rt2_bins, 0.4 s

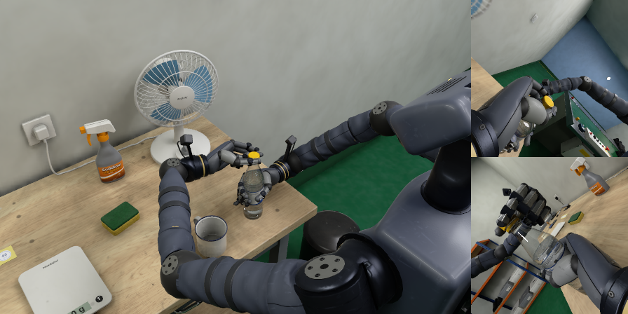R 506 15 972, -65 76 2, 76 65 1, 13, tips 17 28 121, 21 61 123, 5 51 123, -12 56 119, -27 89 109. L 523 -19 1084, -79 -61 -9, -61 79 0, 3, tips 17 -37 123, 16 -64 123, 6 -46 68, -10 -40 62, -21 -39 56. Camera -119 570 1849, 59 -47 -66, -62 -78 0

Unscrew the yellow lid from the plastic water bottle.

0 128 128 128 128 128 128 255 128 128 128 128 128 128 128 128 128 128 128 128 128 128 128 127 127 128 128 128 128 255 128 129 129 128 128 128 128 127 127 128 128 126 127 127 126
